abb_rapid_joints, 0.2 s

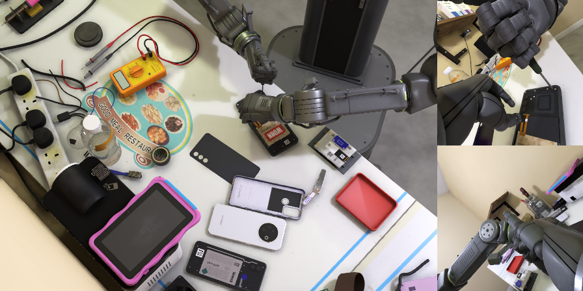R joints 7 57 -63 118 53 33 66, 348 -63 142, 6 99 11, 99 -7 13, 0, tips 58 78 67, 19 37 50, 4 35 44, -10 35 40, -24 33 47. L joints 44 15 -70 88 72 -49 -36, 425 -118 38, 0 -20 -98, 0 98 -20, 6, tips 12 -26 104, 13 -52 106, 5 -36 63, -8 -34 56, -18 -33 50. Torso joints 716. Base. Camera 1045 66 1380, -36 -16 -92, -34 94 -3
T_ROB_R: MoveAbsJ [6.5,56.6,-63.4,117.6,53.5,32.9,66.1], vmax, fine, tool0;
T_ROB_R: g_MoveTo 0.0;
T_ROB_R: Set_thumb [57.6,78.4,67.1];
T_ROB_R: Set_index [18.7,36.5,49.7];
T_ROB_R: Set_middle [4.3,35.1,43.6];
T_ROB_R: Set_ring [-10.3,34.7,39.6];
T_ROB_R: Set_little [-23.6,33.2,46.7];
T_ROB_L: MoveAbsJ [43.8,15.4,-70.0,87.6,72.3,-49.1,-36.3], vmax, fine, tool0;
T_ROB_L: g_MoveTo 5.7;
T_ROB_L: Set_thumb [12.5,-26.0,104.2];
T_ROB_L: Set_index [12.8,-52.2,105.5];
T_ROB_L: Set_middle [5.3,-36.4,62.8];
T_ROB_L: Set_ring [-8.1,-34.0,55.7];
T_ROB_L: Set_little [-18.0,-32.6,50.1];
Set_torso [716.1];
Set_base [0.0,0.0,0.0];

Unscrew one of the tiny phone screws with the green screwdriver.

T_ROB_R: MoveAbsJ [-16.5,36.8,-44.1,121.1,79.7,38.6,20.4], vmax, fine, tool0;
T_ROB_R: Set_thumb [54.1,80.6,67.1];
T_ROB_R: Set_index [18.8,38.0,47.3];
T_ROB_R: Set_middle [4.0,37.5,44.3];
T_ROB_R: Set_ring [-10.7,36.6,39.1];
T_ROB_R: Set_little [-23.7,34.0,45.6];
T_ROB_L: MoveAbsJ [43.8,15.4,-70.0,87.5,72.3,-49.1,-36.3], vmax, fine, tool0;
T_ROB_L: g_MoveTo 5.8;
T_ROB_L: Set_thumb [12.5,-25.9,104.2];
T_ROB_L: Set_index [12.5,-52.6,105.1];
T_ROB_L: Set_middle [5.2,-36.6,62.2];
T_ROB_L: Set_ring [-8.9,-34.1,55.3];
T_ROB_L: Set_little [-17.9,-32.7,49.4];
Set_base [0.0,-0.2,0.0];
